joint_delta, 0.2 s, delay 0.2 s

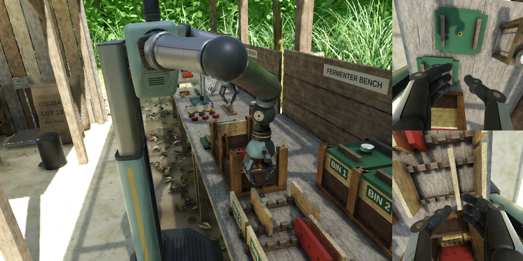R joints 96 65 -124 120 -66 -9 -40, 374 -340 159, -6 -1 -100, -100 -4 6, 21, tips 0 -20 145, 23 18 146, 0 19 147, -23 18 147. L joints 110 77 -126 115 -73 -4 -48, 405 432 218, 0 1 -100, 99 10 0, 24, tips 0 22 145, 23 -20 147, 0 -20 147, -23 -20 147. Torso joints 843. Base. Camera 152 -1165 690, 2 93 -38, 99 -6 -8

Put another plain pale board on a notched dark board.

R423508526455536465411501t500500500i500499499m500500500r500500500 L506500495501499501501499t500500500i500499500m500499500r500499500 B500500500
